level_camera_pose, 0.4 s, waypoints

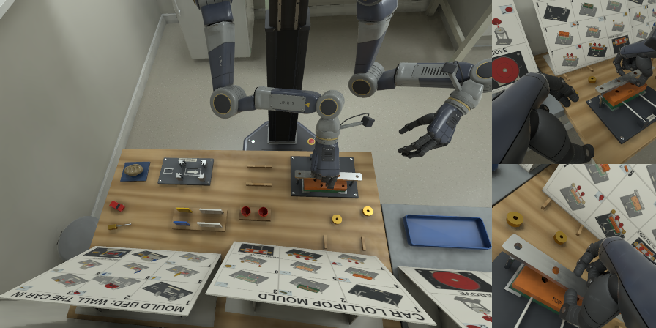R 176 753 335, 1 100 0, -7 0 -100, 10, tips 18 29 107, 18 63 108, 7 45 63, -10 42 56, -22 42 51. L 395 676 405, -59 81 5, 28 14 95, 64, tips 15 -7 124, 24 -86 125, 6 -87 125, -10 -40 66, -22 -39 59. Base. Camera 1647, -9 88 46, 100 10 0
R544688334501600500493500400010t500500500i500500500m500500500r500500500l500500500 L599669351441581505528514595064t500500500i500500500m500500500r500500500l500500500 B500500500

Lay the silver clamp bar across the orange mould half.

R544689334504600499494499400000t500509496i502490495r500499500 Lt500499500m500499500l501500499
